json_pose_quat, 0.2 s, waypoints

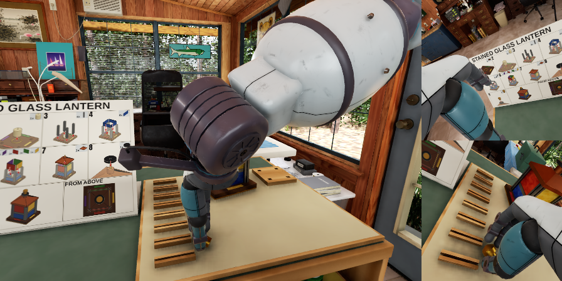R 619 -163 43, 0 0 -100, 86 -52 0, 26, tips 21 35 154, 33 82 155, 9 82 155. L 740 171 348, 0 0 -100, -100 0 0, 119, tips 22 14 152, 30 -130 154, 6 -130 154. Base. Camera 319 20 311, 79 -55 -26, -57 -82 0
{"right": {"position": [0.619, -0.163, 0.043], "rotation": [0.002, -0.871, -0.491, -0.001], "gripper": 0.026, "thumb": [0.021, 0.035, 0.154], "index": [0.033, 0.082, 0.155], "middle": [0.009, 0.082, 0.155]}, "left": {"position": [0.740, 0.171, 0.348], "rotation": [0.000, 0.707, -0.707, 0.000], "gripper": 0.119, "thumb": [0.022, 0.014, 0.152], "index": [0.030, -0.130, 0.154], "middle": [0.006, -0.130, 0.154]}, "base": [0.000, 0.000, 0.000]}

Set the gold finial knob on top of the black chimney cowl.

{"right": {"position": [0.619, -0.163, 0.039], "gripper": 0.017, "thumb": [0.021, 0.040, 0.154], "index": [0.033, 0.076, 0.155], "middle": [0.009, 0.077, 0.155]}}
